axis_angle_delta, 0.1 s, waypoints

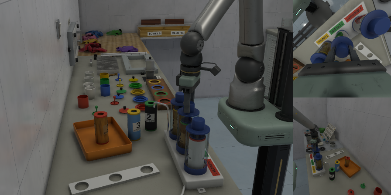R 350 207 215, 0 0 -100, 50 87 0, 41. Base. Camera 635 1209 660, -12 -92 -37, -99 13 0

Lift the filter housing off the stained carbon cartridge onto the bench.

position: 0.0 0.0 0.4; rotation: 0.00 0.00 1.00 13.8; gripper: 3.1
base: 0.0 0.0 0.0
